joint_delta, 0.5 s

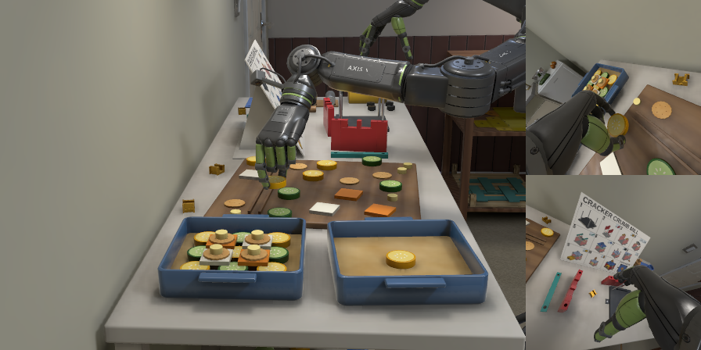R joints 114 7 -87 103 -103 95 -85, 421 71 1117, 0 0 -100, 100 0 0, 96, tips 15 -12 123, 21 106 124, 4 106 125, -13 107 122, -28 104 102. L joints 60 75 -53 77 44 -92 83, 444 649 964, 0 0 -100, -7 -100 0, 27, tips 15 -18 124, 15 -75 125, 6 -45 64, -10 -42 58, -22 -41 52. Torso joints 412. Base. Camera -110 1729 1367, 45 -84 -31, -88 -47 -2

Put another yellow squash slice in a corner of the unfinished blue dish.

Rt500500500 L392709469541654711419485t500493499i501506499m500500500r500500500l500500500
